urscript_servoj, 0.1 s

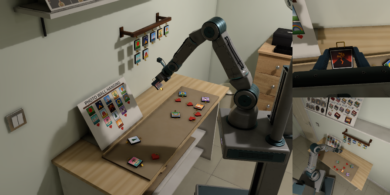R joints 18 28 -14 117 -9 -7 5, 562 -311 242, 54 -40 -74, -46 -88 14, 57. Torso joints 598. Base. Camera 388 1290 1061, 13 -85 -50, -99 -14 -1
servoj([0.3227, 0.4832, -0.2459, 2.0480, -0.1564, -0.1139, 0.0944])
rq_move(123)
set_torso([0.598])
set_base([0.000, 0.000, 0.0000])

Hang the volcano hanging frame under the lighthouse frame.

servoj([0.5598, 0.4568, -0.1266, 2.0657, -0.3065, -0.3636, 0.1600])
rq_move(142)
set_torso([0.599])
set_base([0.000, 0.000, 0.0001])
